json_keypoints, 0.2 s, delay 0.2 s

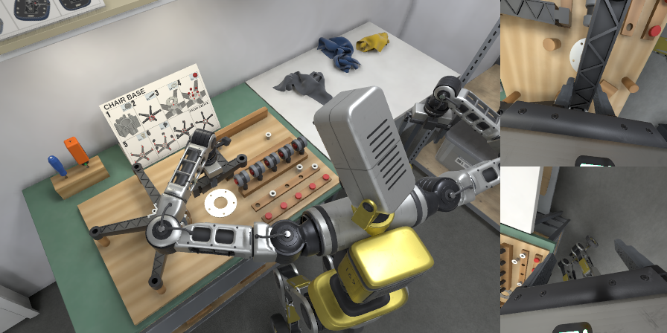R 300 -380 257, 0 0 -100, -57 -82 0, 110. L 399 342 185, 1 0 -100, -97 -25 -1, 35. Base. Camera -231 401 1124, 55 -18 -81, -31 -95 -1
{"right": {"points": [300.6, -380.4, 377.2, 337.7, -326.8, 257.3, 263.1, -433.3, 257.2]}, "left": {"points": [398.1, 341.7, 305.0, 372.3, 334.7, 184.8, 425.6, 348.4, 185.1]}, "base": [0.0, 0.0, 0.000]}

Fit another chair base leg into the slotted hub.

{"right": {"points": [300.3, -380.3, 377.4, 337.5, -326.8, 257.4, 262.9, -433.3, 257.3]}, "left": {"points": [333.4, 397.1, 286.3, 313.2, 404.4, 166.1, 356.1, 390.5, 166.5]}}
